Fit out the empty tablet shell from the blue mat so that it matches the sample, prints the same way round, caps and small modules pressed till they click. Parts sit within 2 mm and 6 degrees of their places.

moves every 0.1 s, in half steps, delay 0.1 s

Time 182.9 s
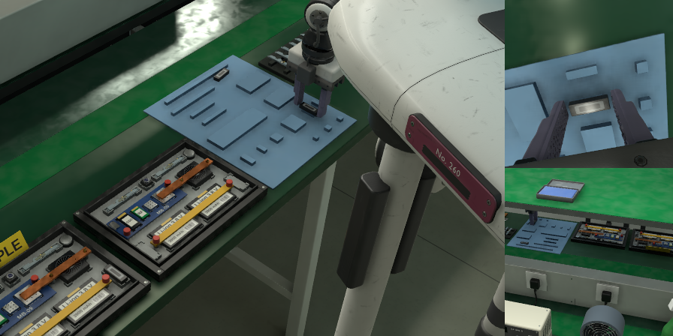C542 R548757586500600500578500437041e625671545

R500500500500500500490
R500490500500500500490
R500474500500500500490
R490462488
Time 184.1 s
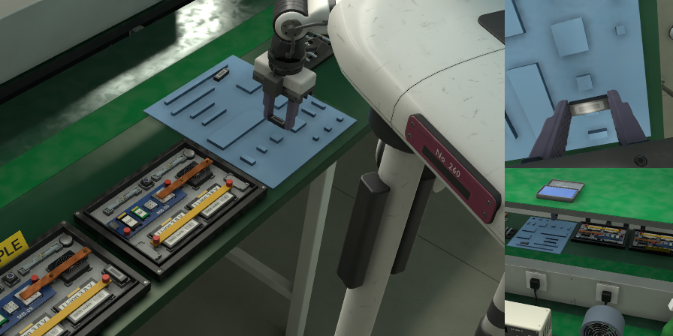C542 R527746557500600500577500437041e615664550

R438500414
R436500412
R436502412
R436502414
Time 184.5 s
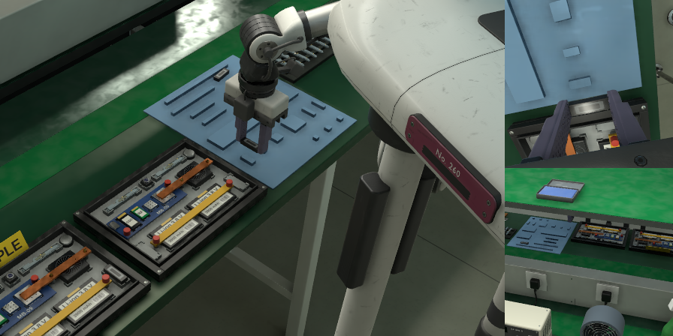C542 R514746538500600500577500437041e600663556

R438504414
R438504412
R436504412
R436504414
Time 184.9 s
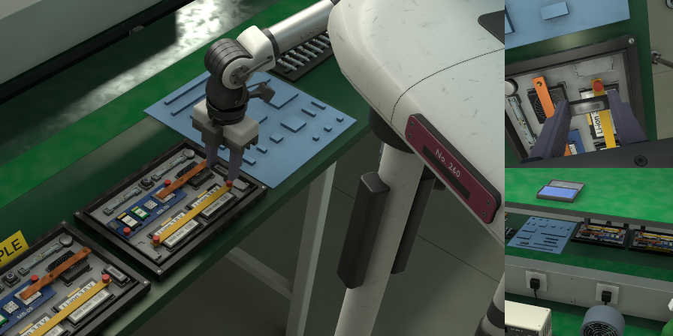C542 R501747519500600500577500437041e578664561

R436506414
R438506414498500502500
R438506412
R438506414
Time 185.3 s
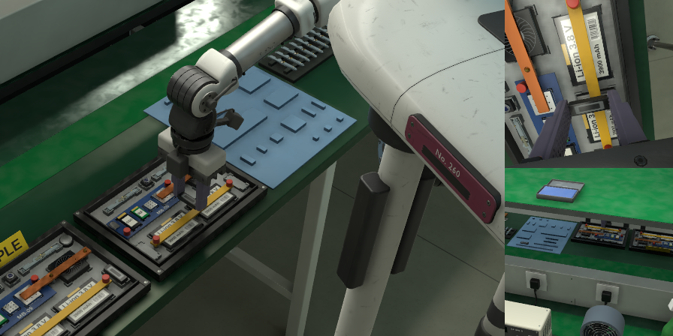C542 R488748501500600500577500437041e554666559

R439506416e392520470
R446506426
R457504440
R471504461
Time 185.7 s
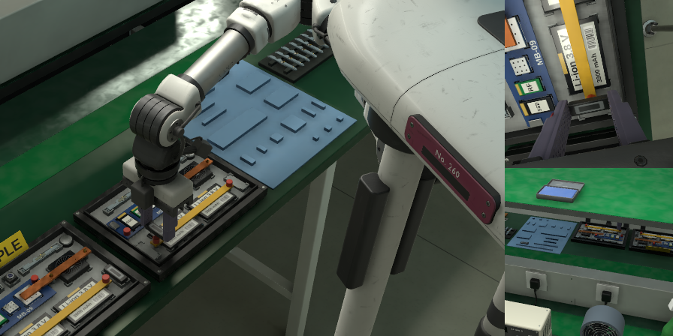C542 R477749485500600500577500437041e534669553

R488502481
hold
hold
hold
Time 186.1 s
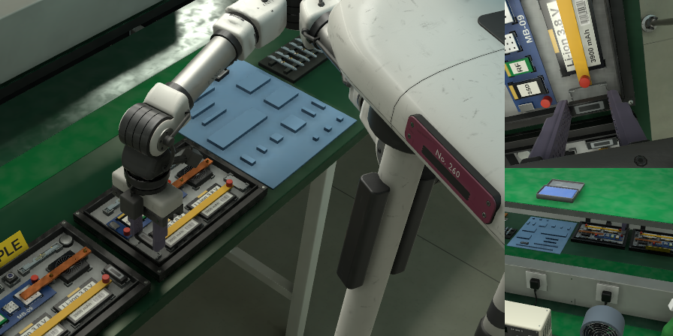C542 R475750483500600500577500437041e532670552

R500510502
R500518502
R500520500
R500518500
